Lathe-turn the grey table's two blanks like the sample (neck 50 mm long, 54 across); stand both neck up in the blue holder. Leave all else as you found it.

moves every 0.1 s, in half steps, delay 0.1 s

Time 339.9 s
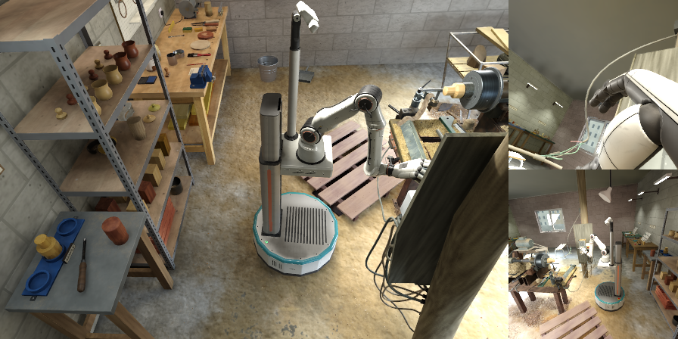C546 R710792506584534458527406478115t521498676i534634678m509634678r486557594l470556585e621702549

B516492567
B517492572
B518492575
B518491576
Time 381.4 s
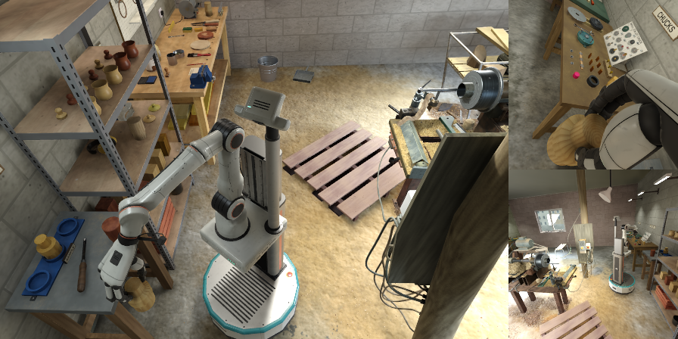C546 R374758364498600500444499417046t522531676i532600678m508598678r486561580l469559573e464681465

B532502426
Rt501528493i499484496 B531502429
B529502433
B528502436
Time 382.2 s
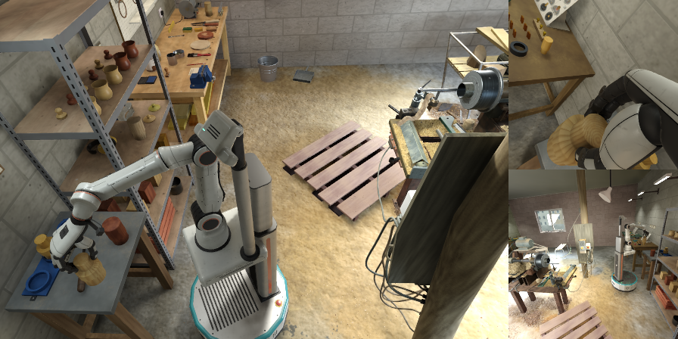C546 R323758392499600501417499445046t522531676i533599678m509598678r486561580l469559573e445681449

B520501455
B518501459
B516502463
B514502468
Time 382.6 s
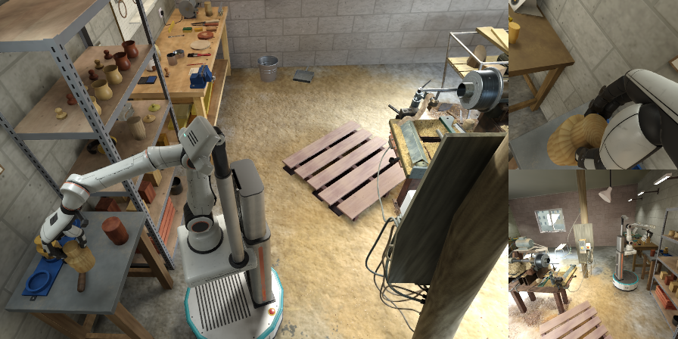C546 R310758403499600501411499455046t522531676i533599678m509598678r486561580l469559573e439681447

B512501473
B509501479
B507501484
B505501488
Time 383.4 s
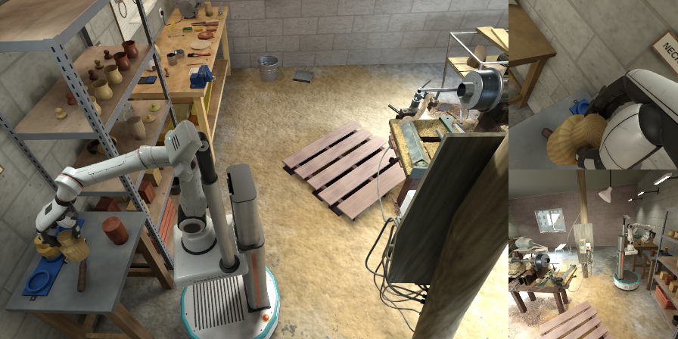C546 R301758414499600501407499464046t522531676i533599678m509598678r486561580l469559573e433681444

R478506500501500497500
R450518499502500495500
R422532497501498493500
R409538497501498493500
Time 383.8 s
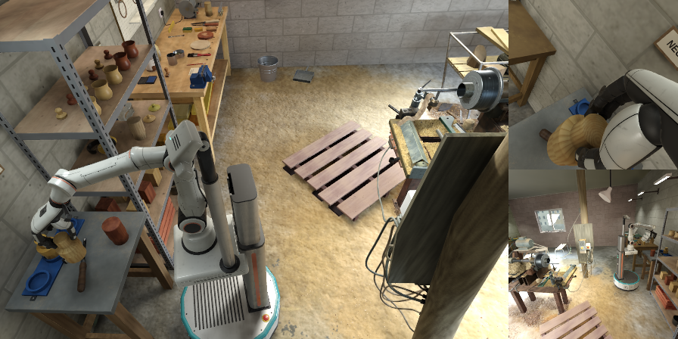C546 R292762413503600502407503463046t522531676i533599678m509598678r486561580l469559573e420680442

R404540497499498494500
R406538496498498496500
R406538496
R404538497499500503500
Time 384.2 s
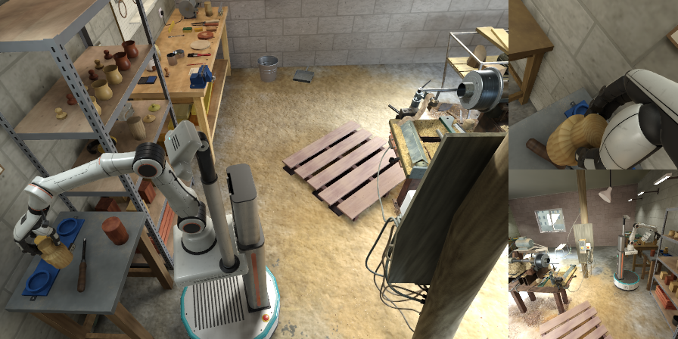C546 R271772412508600502408508461046t522531676i533599678m509598678r486561580l469559573e395683440

R404536497499498503500
R406536496
R406538496498498505500
R408538495497498508500
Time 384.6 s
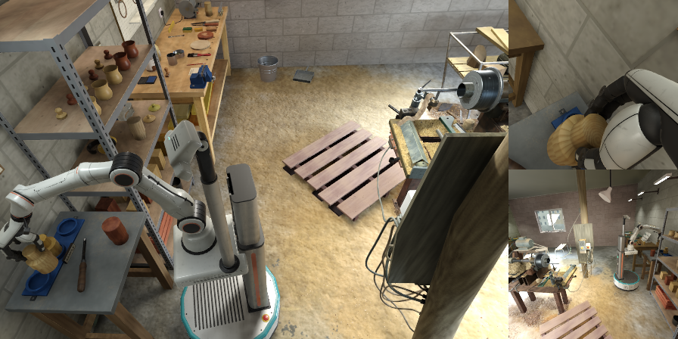C546 R250781411508600502409508460046t522531676i533599678m509598678r486561580l469559573e374693438

R409536497498498510500
R411538498498498510500
R429544498
R452550498499498507500
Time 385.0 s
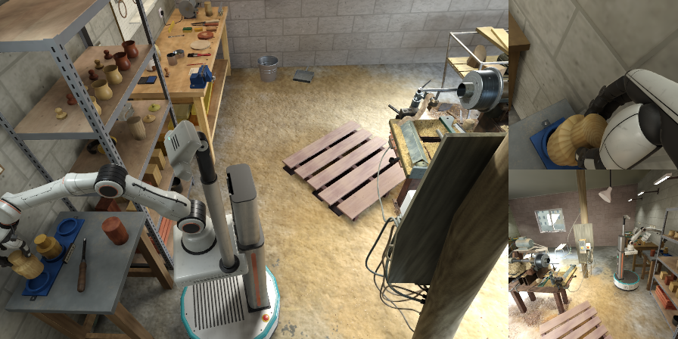C546 R233789411505600502409505458046t522531676i533599678m509598678r486561580l469559573e361702437

R477546498
R493538499
R502518499t500528494
hold
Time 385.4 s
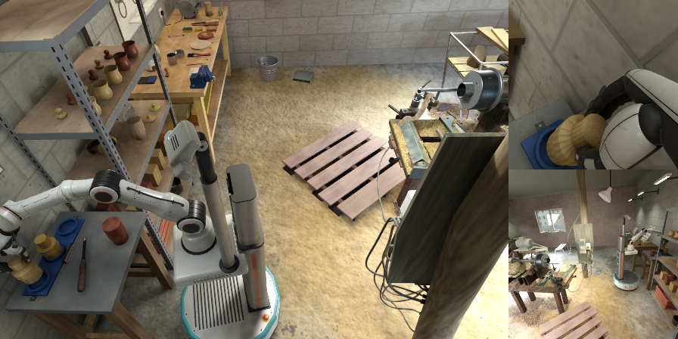C546 R228800410503600502410503457046t521531677i533599678m509598678r486561580l469559573e354709437

R503494501
hold
hold
R502502499t503529493m501487496
R502510499
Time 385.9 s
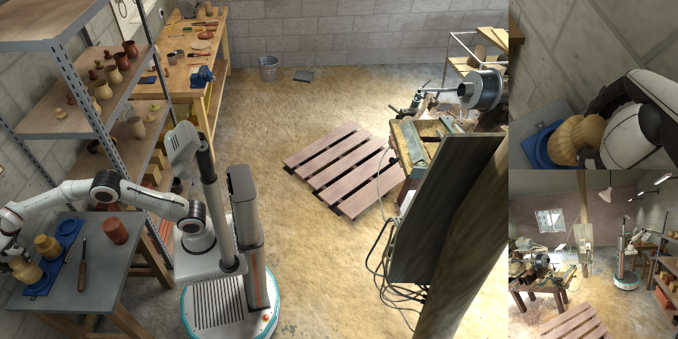C546 R228800410502600501409502458046t520531677i533599678m509598678r486561580l469559573e355709437

R501520497
R501524497497502499500
R504522498
R502514499
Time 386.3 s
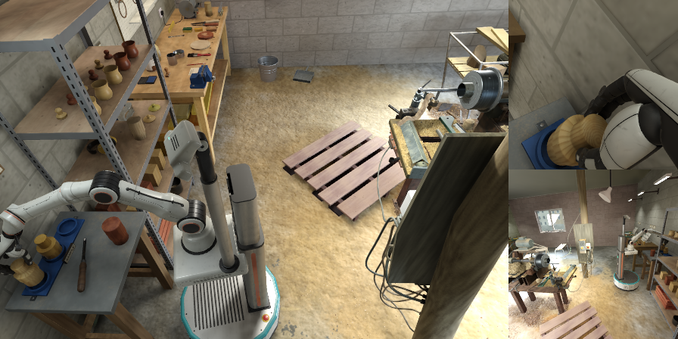C546 R228805409502600501409503458046t520531677i534599678m510598678r486561580l469559573e353710436

R502504499
hold
hold
hold
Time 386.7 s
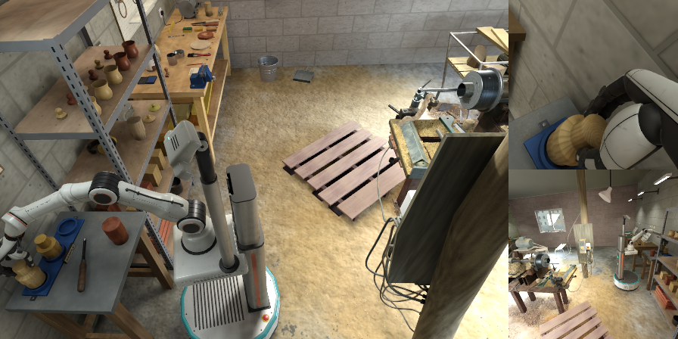C546 R228808409503600500409502458046t520531677i534599678m510598678r486561580l469559573e353711436

Rt504529493m499487495
R503494501
R504492503
hold
hold
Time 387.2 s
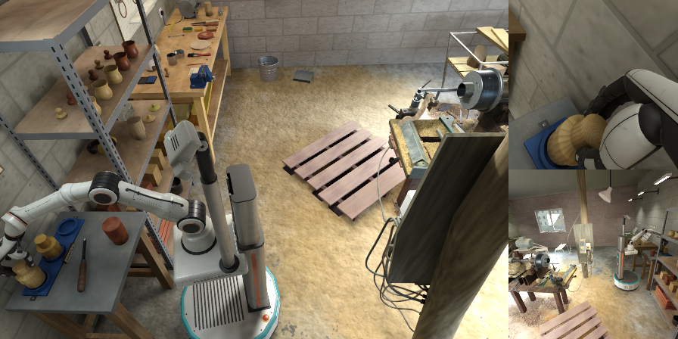C546 R228807409502600500409502458046t521531677i534599678m509598677r486561580l469559573e353711436

hold
hold
R503500501
R503502501
R502504499
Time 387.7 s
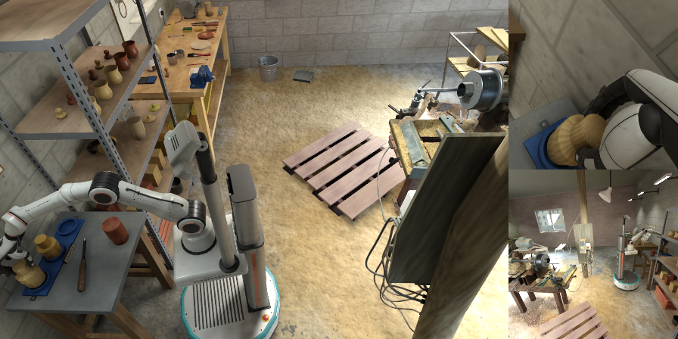C546 R228807409502600500409502458046t521531677i534599678m509598677r486561580l469559573e353711436

R502504499502500499500
R503504501
R501504502
R501504502
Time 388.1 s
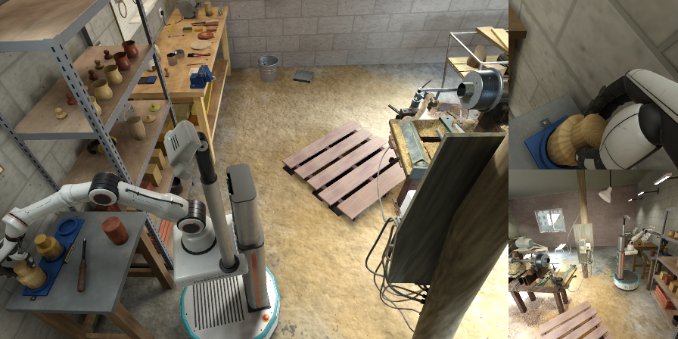C546 R228810409503600501409503458046t522531677i534599678m509598677r486561580l469559573e352712436

R503504501
R503504501
R503504501
R503504501
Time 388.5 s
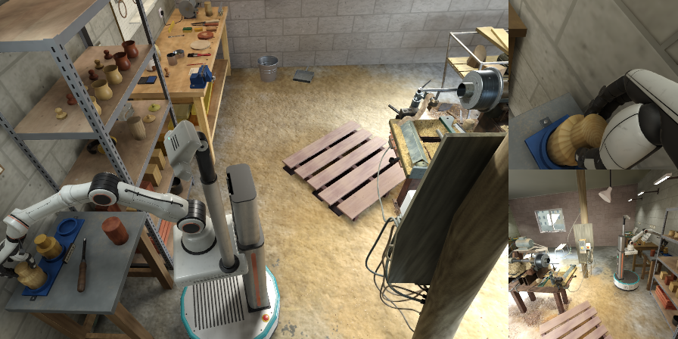C546 R228812409503600501409503458046t522531677i534599678m509598677r486561580l469559573e352712436

R503502501
R503502501
R503504501
R503504501
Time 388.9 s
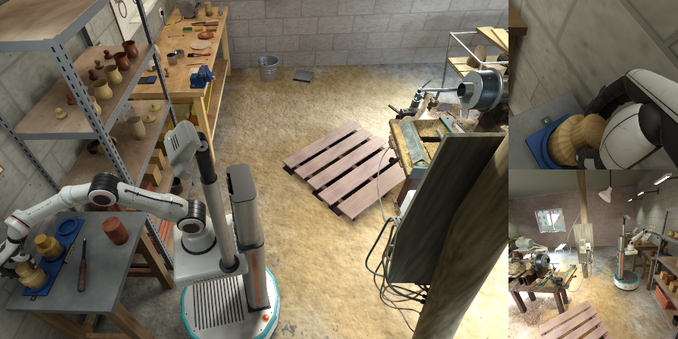C546 R228813409503600501409503458046t522531677i534599678m509598677r486561580l469559573e351713436

R501504502
R501506502
R501510502
hold
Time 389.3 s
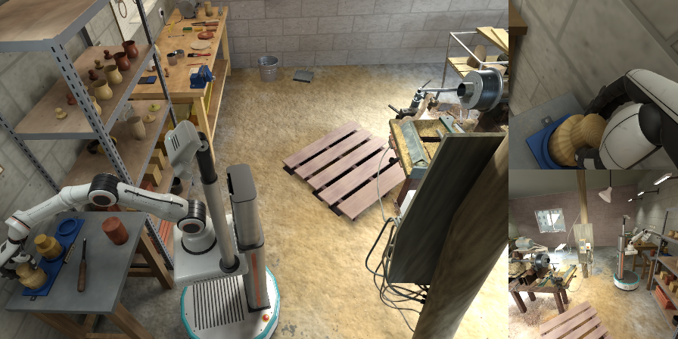C546 R228814409503600501409503458046t522531677i534599678m509597677r486561580l469559573e351713436

hold
R501496502
hold
hold
hold
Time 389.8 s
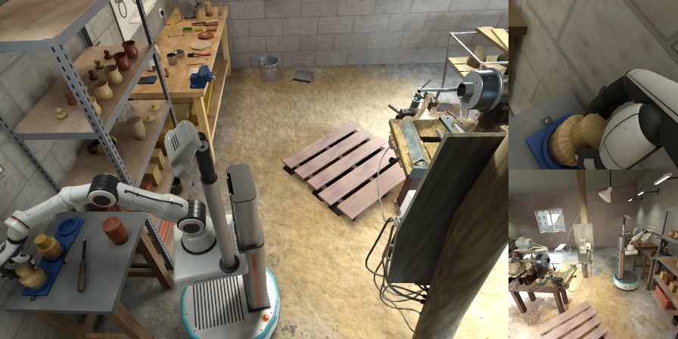C546 R228814409503600501409504458046t522531677i534599678m509597677r486561580l469559573e351713436

R503496501
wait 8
R503498501t501518496i498491498m500493498
Rt500503500i500498500m500499500
Rt500499500i500501500m500501500r501500500l499500500
Rt500499500i500501500m500501500
Rt500499500i500502500m500502500
Rt500498500i500502500m500502500r499500500l501500500
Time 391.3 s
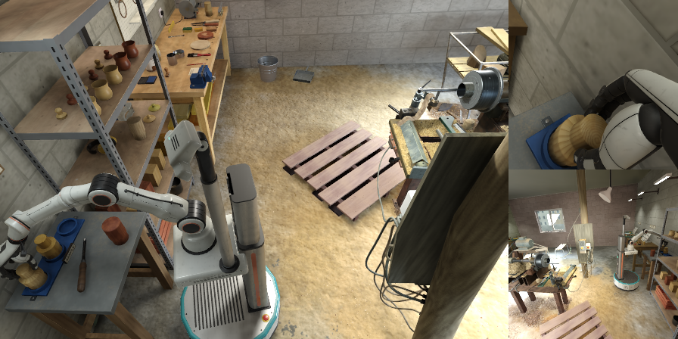C546 R228814409503600501409503458051t522528677i534601678m509599677r487561580l468559572e351713436

Rt500494500i500507500m500508500r499499502l501500502
Rt499489499i500512500m500513500r500495505l502496504
Rt499487499i500516500m500517500r500497508l502496506
Rt499485500i500517500m500517501r500499505l501498507
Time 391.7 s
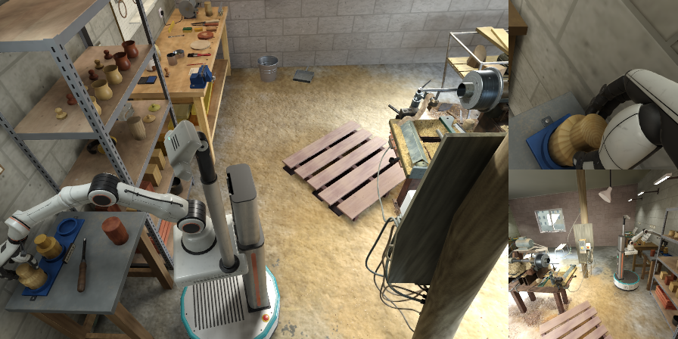C546 R228814409503600501409503458065t522522677i534608678m509608678r486559582l469558575e351713436

Rt500488500i500513500m500514500r499500503
Rr499500503l500501504
Rl500500503
Rr500500503
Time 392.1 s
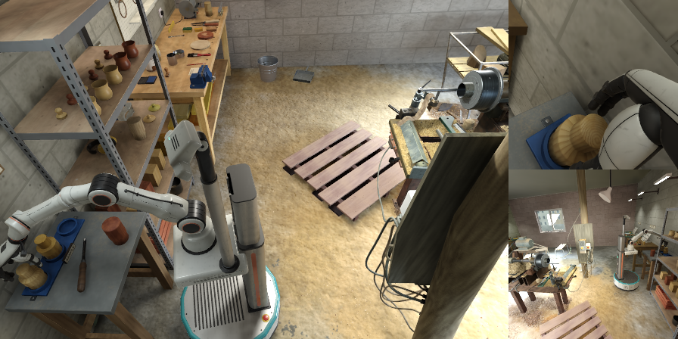C546 R228814409503600501409503458099t521506677i534626678m509627678r486557589l470556582e351713436

Rr500500503l501499502
Rr500500503
hold
hold
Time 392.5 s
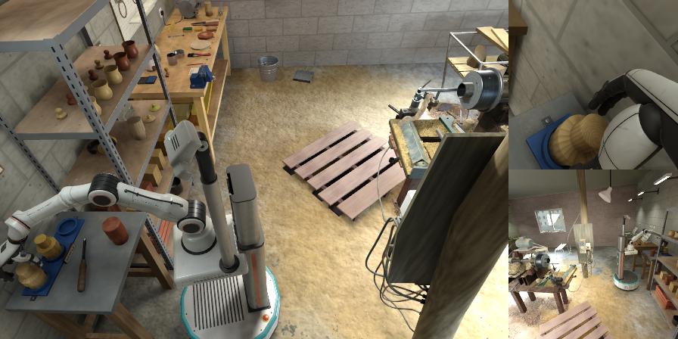C546 R228814409503600501409503458100t521505677i534627678m509627678r486557593l470555585e351713436

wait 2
R501494502
R502486504
R502472504
R501452502
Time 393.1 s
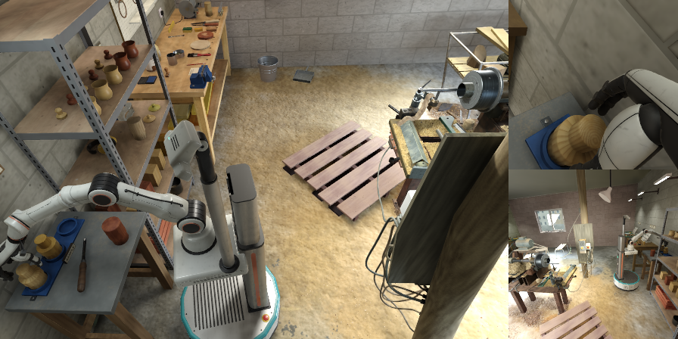C546 R228812409503600501409503458100t521505677i534627678m509627678r486557593l470555585e352713436

R503442501
R503448501
R503464501
R501482502
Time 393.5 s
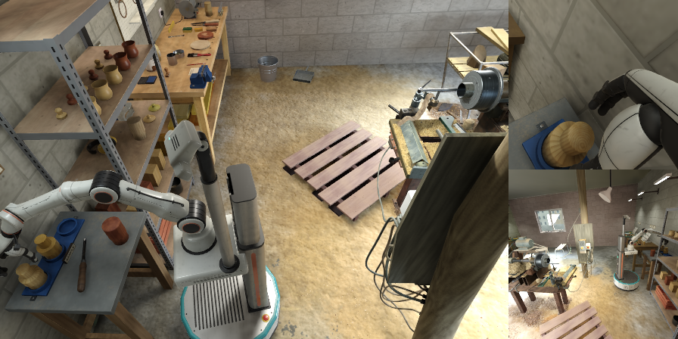C546 R228801409503600501409503458100t521505677i534627678m509627678r486557593l470555585e354710436

hold
hold
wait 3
R504498498
hold
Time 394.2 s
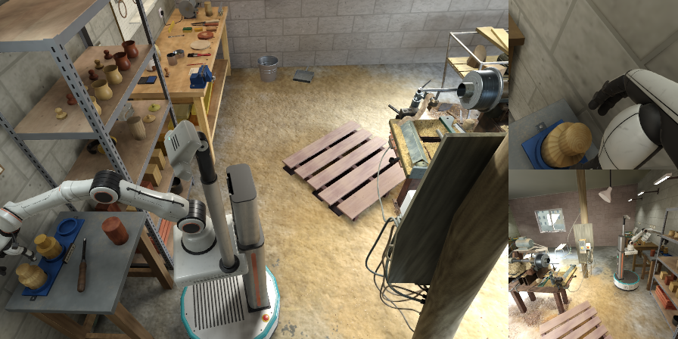C546 R228800410503600501409503458100t521505677i534627678m509627678r486557593l470555585e354709436

hold
hold
R515478512t500496500i500505500m500504500
R531456522t500490500i500511500m500510500
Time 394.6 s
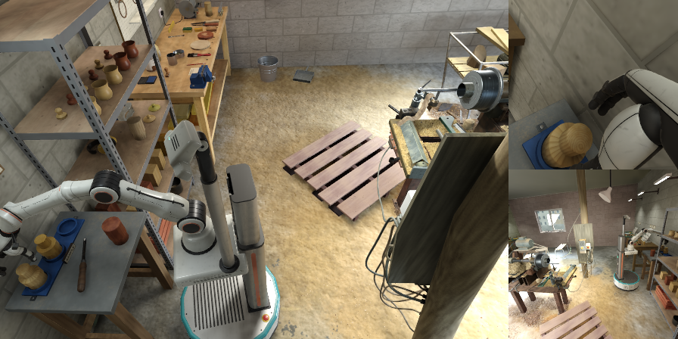C546 R228800409503600501409503458101t521505677i534627678m509628678r486557593l470555585e355708436

R547442535500502500500t500490500i500510500m500510500
R558450543499504498500
R570472554498502496500
R579494559
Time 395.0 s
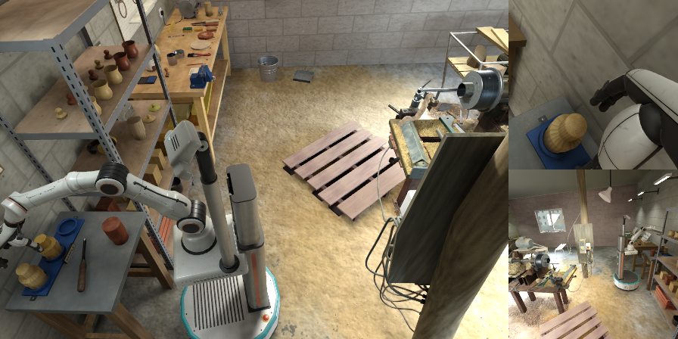C546 R237790416503600501408503460122t521495677i534638678m509638678r486557593l470555585e364700439

R583510561499500494500
R585514562499502494500
R586516564
R584514565498502496500
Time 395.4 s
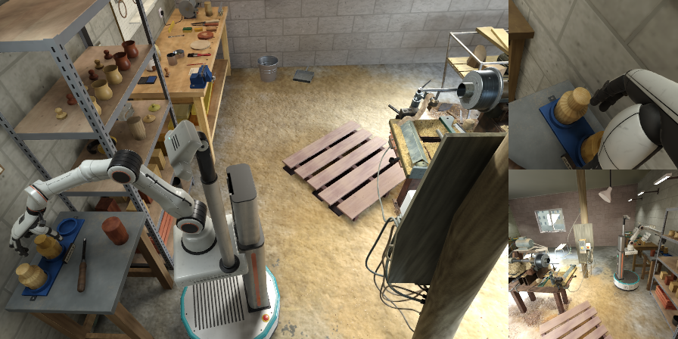C546 R254791428504600499408504461122t521494677i534638678m509638678r486557593l470555585e378691444

R586514564498504496500
R585516562499506498500
R586516564500508500500
R585516562502510499500
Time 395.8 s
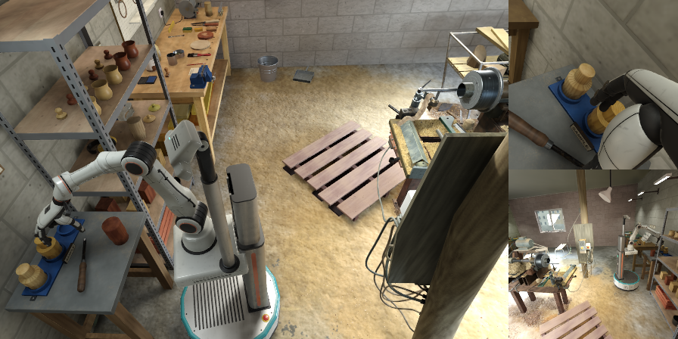C546 R275795444504600498407503464122t521494677i534638678m509638678r486557593l470555585e395683447

R587516561502510499500
R585514562502510499500
R586514564503512501500
R584516559504514503500
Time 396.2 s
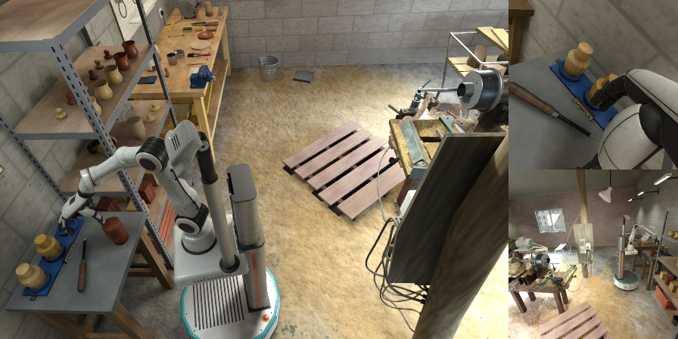C546 R291797455502600498404502471122t521494677i534638678m509638678r486557593l470555585e406681446

R573514551503512501500
R556510539504510500500
R530506523
hold
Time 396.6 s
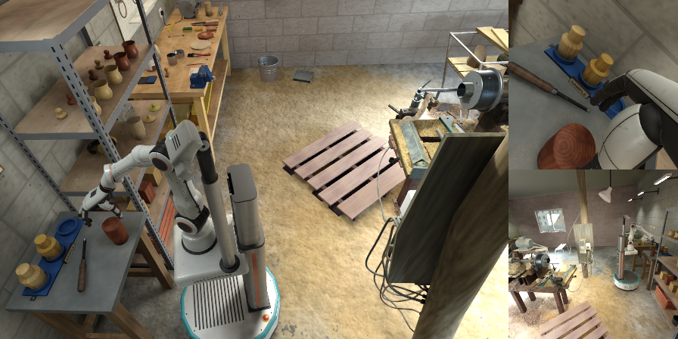C546 R306800466499600499402499480122t521494677i534638678m509638678r486557593l470555585e418680443

hold
hold
hold
hold
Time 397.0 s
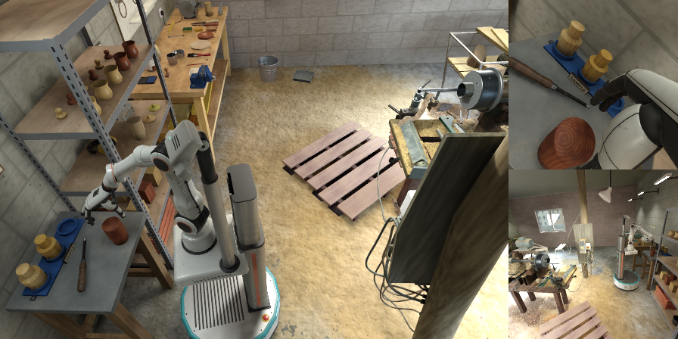C546 R307800467500600500402500480122t521494677i534638678m509638678r486557593l470555585e418680443

R500500500
hold
R500500500
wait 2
R503514496t500506500i500496500m500495500
R505530493500502500500
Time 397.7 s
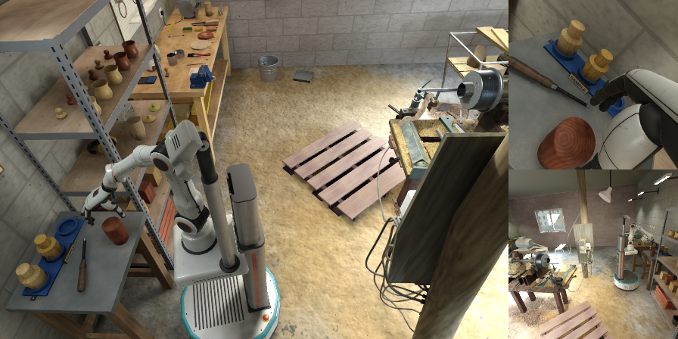C546 R307800467500600500402500480122t521494677i534638678m509638678r486557593l470555585e418680443

R505548493t500505500i500496500m500495500
R501558497t500505500i500496500m500495500
R500554500t500505500m500495500
R501540502t500505500i500496500m500495500
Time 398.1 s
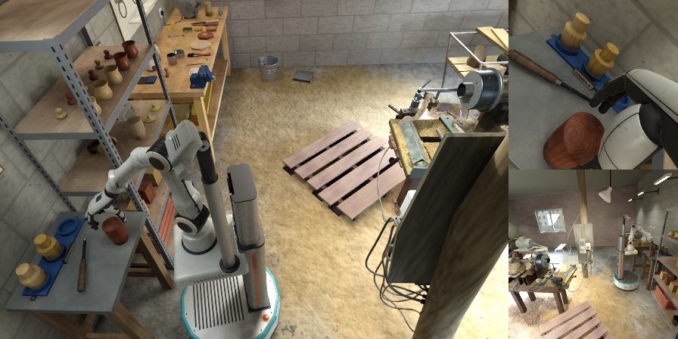C546 R308812466501600500402501481107t522503677i534632678m509631678r486557593l470555585e410680447

R503522501t500505500i500496500m500495500
R501510502t500505500i500496500m500495500
R500504500t500505500i500496500m500495500
Rt500505500i500496500m500495500
